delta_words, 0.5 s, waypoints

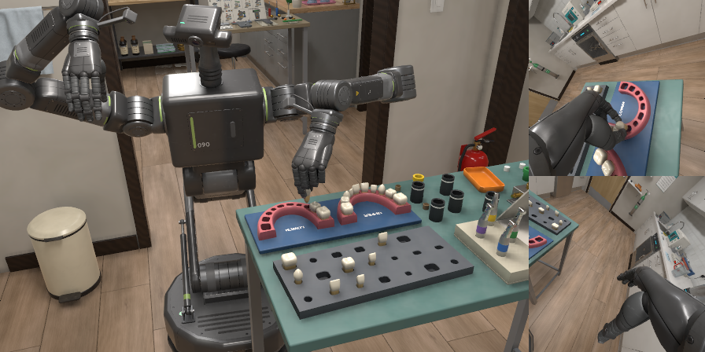R -373 330 972, 0 100 0, 15 0 -99, 96, tips 15 -12 123, 21 106 124, 4 106 125, -13 107 122, -28 104 102. L 77 536 930, 3 100 3, 52 -4 85, 6, tips 16 -31 124, 16 -59 126, 7 -46 63, -10 -43 55, -22 -42 51. Base. Camera 617, -2 47 88, 100 4 0

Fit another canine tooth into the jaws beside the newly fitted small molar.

R right 0t500500500 L down 29 tipaway 0 close 6t501488497i502512496m500501501r500500500l501500501 B500500500
